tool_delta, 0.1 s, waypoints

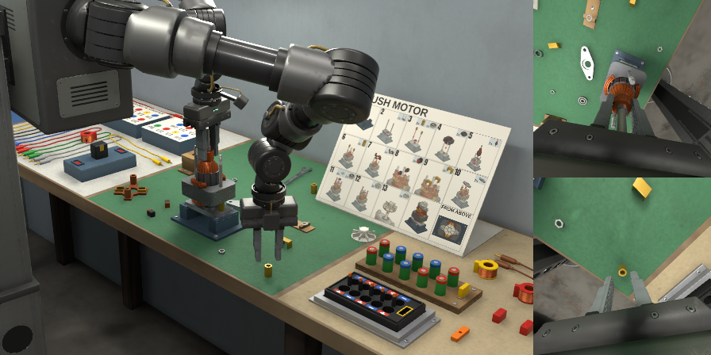R 12 744 1325, 0 100 1, 99 0 14, 30. L -126 616 1565, 0 100 0, -59 0 -81, 29. Base. Camera 1678, 0 40 92, 100 -1 0

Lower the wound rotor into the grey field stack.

R500499500 L499501497500500501490 B500500500
